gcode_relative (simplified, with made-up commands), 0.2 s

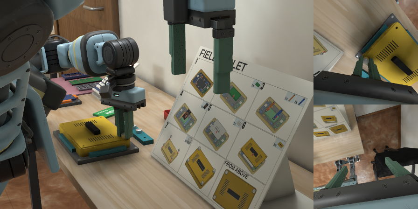R 364 -404 1102, -1 -1 -100, 0 -100 1, 110. L 462 157 811, 0 0 -100, -47 88 0, 16. Base. Camera 21 -1011 1283, 40 87 -31, 90 -43 -3

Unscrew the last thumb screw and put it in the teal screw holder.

T2 G91 G1 X0.0 Y0.0 Z0.0 A0.0 B0.0 C23.4 S9.4
